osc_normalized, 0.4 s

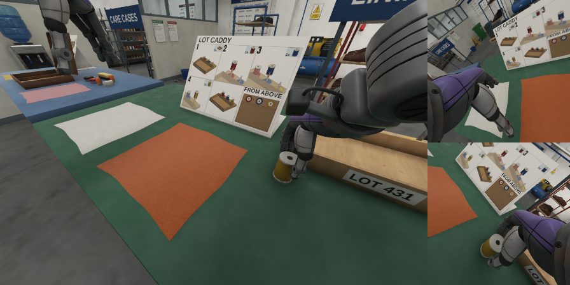R 470 -139 57, 0 0 -100, 99 -11 0, 64, tips 15 7 124, 21 86 125, 4 86 125, -12 87 122. L 521 258 228, 0 0 -100, -100 0 0, 96, tips 15 12 123, 21 -106 124, 4 -106 125, -13 -107 122. Base. Camera 235 7 268, 80 6 -60, 8 -100 0

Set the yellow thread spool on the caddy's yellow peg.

[0.001, 0.000, -0.034, 0.000, 0.000, 0.000, -0.32, 0.000, 0.011, 0.000, 0.000, -0.010, 0.000, 0.000, -0.008, 0.000, 0.000, -0.007, 0.000, 0.000, 0.000, 0.000, 0.000, 0.000, 0.000, -1.00, 0.000, 0.000, 0.000, 0.000, 0.000, 0.000, 0.000, 0.000, 0.000, 0.000, 0.000, 0.000, 0.000, 0.000, 0.000]
